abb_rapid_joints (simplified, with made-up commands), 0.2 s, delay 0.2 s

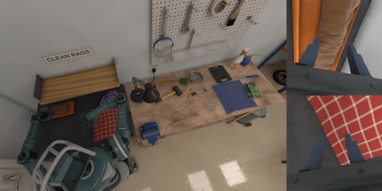R joints 98 33 -91 126 -97 93 -54, 376 -96 131, 24 -7 -97, -55 -83 -8, 40. L joints 84 26 -91 50 86 -46 96, 733 195 70, 56 -23 -79, 75 -24 61, 52. Torso joints 424. Base. Camera -163 -303 1218, 41 -23 -88, -55 -83 -4
T_ROB_R: MoveAbsJ [98.1,33.0,-91.2,125.6,-96.7,93.5,-53.8], v10, fine, tool0;
T_ROB_R: g_MoveTo 40.0;
T_ROB_L: MoveAbsJ [83.8,26.1,-90.6,50.1,86.4,-46.2,95.9], v10, fine, tool0;
T_ROB_L: g_MoveTo 51.9;
Set_torso [423.8];
Set_base [0.0,0.0,0.0];

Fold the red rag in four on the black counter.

T_ROB_R: MoveAbsJ [97.8,33.0,-91.5,125.7,-97.1,93.3,-53.7], v10, fine, tool0;
T_ROB_L: MoveAbsJ [88.3,33.9,-94.0,65.8,83.8,-51.2,102.0], v400, fine, tool0;
Set_torso [426.5];
Set_base [-0.1,0.0,0.0];
